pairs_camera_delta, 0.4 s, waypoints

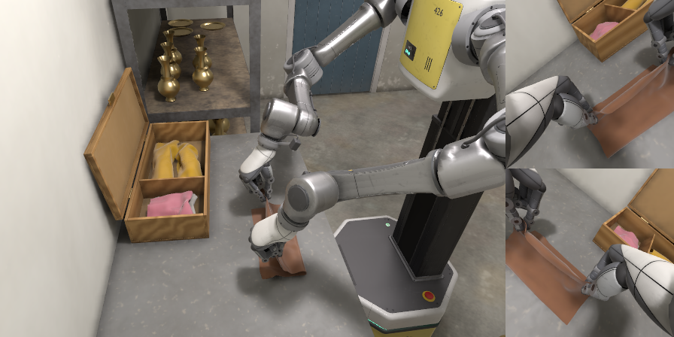R 31 77 1002, 27 79 55, -91 40 -12, 0, tips 17 42 135, 18 56 136, 7 48 68, -11 47 60. L 53 198 847, 24 69 68, 97 -18 -16, 0, tips 17 -45 135, 18 -58 136, 7 -48 68, -11 -47 60. Base. Camera 742, 0 -79 -61

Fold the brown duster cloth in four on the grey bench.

R: position x=-17 y=+22 z=+15 rotation rx=+1.4 ry=+6.0 rz=-6.5 grip=+1 thumb thumb_x=+3 thumb_y=+26 thumb_z=-11 index index_x=+4 index_y=-24 index_z=-11 middle middle_x=+0 middle_y=+0 middle_z=+0 ring ring_x=+0 ring_y=+0 ring_z=+0 | L: position x=-16 y=+22 z=+15 rotation rx=+0.9 ry=+5.3 rz=-7.4 thumb thumb_x=+3 thumb_y=-25 thumb_z=-10 index index_x=+5 index_y=+23 index_z=-10 middle middle_x=+0 middle_y=+0 middle_z=+0 ring ring_x=+0 ring_y=+0 ring_z=+0 | base forward=+0 left=+0 turn_left=+0.0
